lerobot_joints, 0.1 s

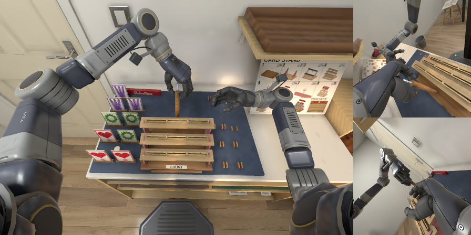R joints 50 43 -52 65 123 -97 4, 453 -155 274, -63 78 0, 78 63 -1, 36, tips 15 21 125, 21 73 126, 4 72 126, -13 73 121, -27 74 109. L joints 15 85 -73 61 111 -89 -68, 506 -4 278, 0 1 -100, 42 91 1, 26, tips 15 -26 124, 24 -67 125, 6 -68 125, -10 -41 63, -21 -39 58. Torso joints 632. Base. Head 0 54. Camera 108 -1 682, 58 0 -82, 0 -100 0
{"right_j1.pos": 50.2, "right_j2.pos": 43.1, "right_j3.pos": -51.7, "right_j4.pos": 64.6, "right_j5.pos": 122.7, "right_j6.pos": -97.0, "right_j7.pos": 4.1, "right_grip.pos": 37, "right_thumb_x.pos": 15.1, "right_thumb_y.pos": 21.4, "right_thumb_z.pos": 124.6, "right_index_x.pos": 21.3, "right_index_y.pos": 72.6, "right_index_z.pos": 125.8, "right_middle_x.pos": 4.2, "right_middle_y.pos": 72.0, "right_middle_z.pos": 125.5, "right_ring_x.pos": -12.7, "right_ring_y.pos": 72.9, "right_ring_z.pos": 121.4, "right_little_x.pos": -27.4, "right_little_y.pos": 74.5, "right_little_z.pos": 109.3, "left_j1.pos": 15.1, "left_j2.pos": 85.1, "left_j3.pos": -73.0, "left_j4.pos": 60.6, "left_j5.pos": 111.2, "left_j6.pos": -89.2, "left_j7.pos": -67.7, "left_grip.pos": 27, "left_thumb_x.pos": 15.1, "left_thumb_y.pos": -26.2, "left_thumb_z.pos": 124.2, "left_index_x.pos": 23.8, "left_index_y.pos": -67.2, "left_index_z.pos": 125.0, "left_middle_x.pos": 6.1, "left_middle_y.pos": -67.5, "left_middle_z.pos": 125.5, "left_ring_x.pos": -9.8, "left_ring_y.pos": -40.8, "left_ring_z.pos": 63.4, "left_little_x.pos": -21.1, "left_little_y.pos": -38.8, "left_little_z.pos": 58.3, "t1.pos": 631.5, "forward.pos": 0.0, "left.pos": 0.0, "turn_left.pos": 0.0, "pan.pos": 0.0, "tilt.pos": 54.5}

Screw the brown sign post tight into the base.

{"right_j1.pos": 50.2, "right_j2.pos": 43.1, "right_j3.pos": -51.6, "right_j4.pos": 64.3, "right_j5.pos": 122.7, "right_j6.pos": -97.1, "right_j7.pos": 4.0, "right_grip.pos": 37, "right_thumb_x.pos": 15.2, "right_thumb_y.pos": 21.2, "right_thumb_z.pos": 124.6, "right_index_x.pos": 21.3, "right_index_y.pos": 72.6, "right_index_z.pos": 125.8, "right_middle_x.pos": 4.2, "right_middle_y.pos": 72.1, "right_middle_z.pos": 125.5, "right_ring_x.pos": -12.7, "right_ring_y.pos": 72.5, "right_ring_z.pos": 121.4, "right_little_x.pos": -27.3, "right_little_y.pos": 74.6, "right_little_z.pos": 109.3, "left_j1.pos": 23.6, "left_j2.pos": 84.9, "left_j3.pos": -75.8, "left_j4.pos": 75.9, "left_j5.pos": 104.1, "left_j6.pos": -73.3, "left_j7.pos": -38.7, "left_grip.pos": 28, "left_thumb_x.pos": 15.7, "left_thumb_y.pos": -25.7, "left_thumb_z.pos": 124.7, "left_index_x.pos": 23.8, "left_index_y.pos": -67.8, "left_index_z.pos": 125.2, "left_middle_x.pos": 6.1, "left_middle_y.pos": -68.0, "left_middle_z.pos": 125.7, "left_ring_x.pos": -9.8, "left_ring_y.pos": -40.8, "left_ring_z.pos": 65.4, "left_little_x.pos": -21.2, "left_little_y.pos": -38.8, "left_little_z.pos": 59.9, "t1.pos": 631.8, "forward.pos": -0.1, "left.pos": 0.0, "turn_left.pos": 0.0, "pan.pos": 0.1, "tilt.pos": 54.4}
